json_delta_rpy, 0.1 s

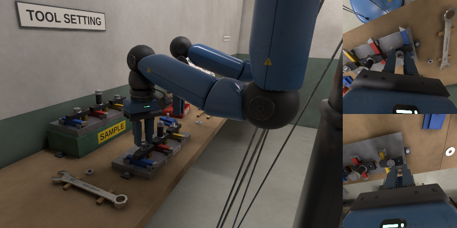R 366 -73 113, 0 -1 -100, -1 -100 1, 18. L 371 156 91, 0 0 -100, 51 86 0, 24. Base. Camera 50 645 375, 41 -85 -33, -90 -44 3

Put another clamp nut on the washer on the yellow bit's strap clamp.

{"right": {"position": {"x": 1.8, "y": 7.8, "z": -5.1}, "rotation": {"roll": 0.2, "pitch": 0.2, "yaw": 4.7}, "grip": 0.11}, "left": {"grip": 0.19}}
